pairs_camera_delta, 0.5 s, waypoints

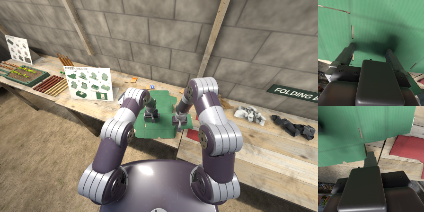R 138 158 844, 1 62 79, 100 -1 0, 0. L -56 119 950, 0 62 79, 100 0 0, 94. Base. Head 0 51. Camera 1652, 0 -62 -78

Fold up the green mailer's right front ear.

R: position x=-57 y=+25 z=+33 rotation rx=+0.0 ry=-0.3 rz=+0.3 | L: position x=-12 y=-14 z=-4 rotation rx=+1.5 ry=+1.5 rz=+0.7 grip=-17 | base forward=+0 left=+0 turn_left=+0.0 | head pan=-0.1 tilt=+0.0
